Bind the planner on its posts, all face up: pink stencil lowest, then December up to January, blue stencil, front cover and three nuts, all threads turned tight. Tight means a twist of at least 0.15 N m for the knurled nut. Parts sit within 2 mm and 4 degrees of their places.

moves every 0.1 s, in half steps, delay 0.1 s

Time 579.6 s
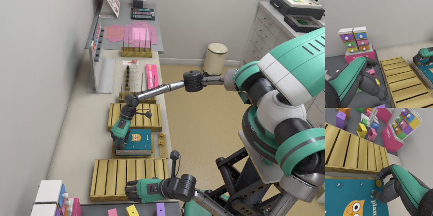C541 R477740456500600501468501405032t514523624i524568625m507572626r490540566l478539559e556682512 L505707383492583555599500515096t515512623i521394624m504394625r487393622l472396602e605711342

Ri500500501m500496499
Rt500501500
Ri500501501m499496499
R500500500499502502500t500504500i500496500m499499500
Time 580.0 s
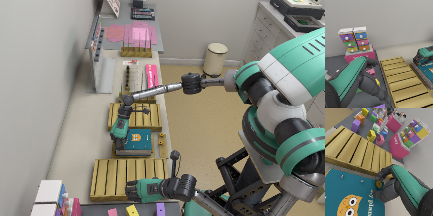C541 R476740456500600500476500403029t515525624i524568626m507570626r490540566l478539559e556682510 L505707383491583555599500515096t515512623i521394624m504394625r487393622l472396602e605711342

R496502500494506504500t500504500i500494500
R493502502492510503500t500504500i500494500
R496502500495514502500t500504500i500499500
R497502501499522502500t500504500
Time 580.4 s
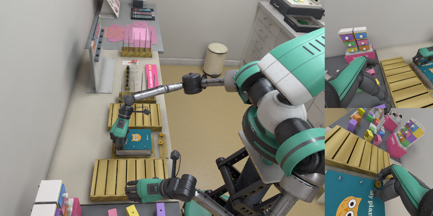C541 R476741455498600496470496405023t515529624i525565626m506569626r490540566l478539559e557683513 L505707383491583555599500515096t515512623i521394624m504394625r487393622l472396602e605711342

R499502502500530500500t500504500i499500499
R502502501500534500500t500504500
R503504499500534500500t500504500
R503504499500536500500t501504500e512492526
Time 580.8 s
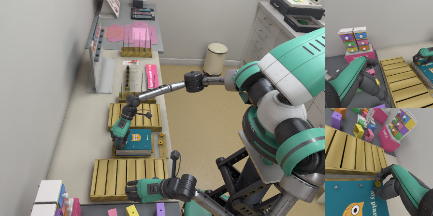C541 R476740456497600497448496415020t514533624i524566626m506569626r490540566l478539559e560683518 L505707383491583555599500515096t515512623i521394624m504394625r487393622l472396602e605711342

R501504498500536500500t501505500
R501504498500536500500t503512496i499492498m500493498r500500499
R503504499500536500500t505526489i498485495m500486495r500500497l501501498
R501504498500536500500t508537480i497478492m500481492
